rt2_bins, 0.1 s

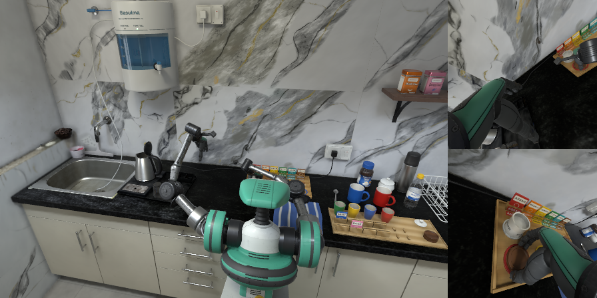R 665 82 30, 2 -1 -100, 86 -51 2, 54, tips 15 6 124, 24 75 125, 7 76 126, -10 43 56, -22 42 51. L 491 365 308, 0 0 -100, -100 0 0, 96, tips 15 12 123, 21 -106 124, 4 -106 125, -13 -107 122, -28 -104 102. Base. Camera -796 -23 1010, 88 18 -45, 20 -98 -1

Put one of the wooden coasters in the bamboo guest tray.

0 128 128 128 128 128 128 151 128 124 128 128 130 128 128 130 128 128 128 128 128 128 128 128 128 128 128 128 128 0 128 128 128 128 128 128 128 128 128 128 128 128 128 128 128 128 128 128
